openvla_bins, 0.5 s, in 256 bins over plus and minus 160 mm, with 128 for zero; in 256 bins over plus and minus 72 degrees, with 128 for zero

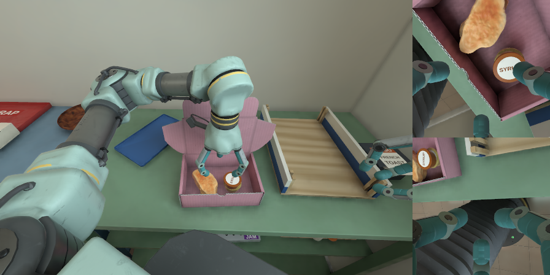R 341 76 352, -38 51 77, 65 74 -17, 31, tips 0 -24 147, 20 12 147, -20 12 147. L 39 77 485, 0 74 67, 3 -67 74, 70, tips 0 43 147, 37 -21 147, -37 -21 147. Base. Head 28 42. Camera 544, 0 -74 -67

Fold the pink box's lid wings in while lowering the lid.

127 128 127 128 128 128 57 128 128 128 128 128 128 128 128 128 127 128 127 128 128 128 126 128 128 128 128 128 128 128 128 128 105 106 151 128 128
